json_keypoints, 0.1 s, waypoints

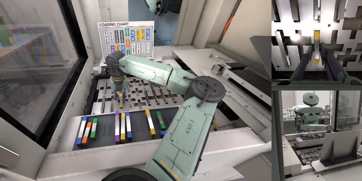R 699 14 80, 0 0 -100, 0 -100 0, 24. Base. Head -8 41. Camera 240 -11 541, 75 -10 -66, -14 -99 0
{"arm": {"points": [699.4, 13.9, 199.7, 699.5, 35.5, 79.7, 699.5, -8.3, 79.8]}, "base": [0.0, 0.0, 0.000], "head": [-0.137, 0.718]}

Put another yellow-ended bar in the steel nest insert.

{"arm": {"points": [678.5, 3.3, 255.5, 678.5, 24.9, 135.5, 678.4, -18.8, 135.6]}, "base": [0.1, -0.3, -0.001], "head": [-0.126, 0.714]}
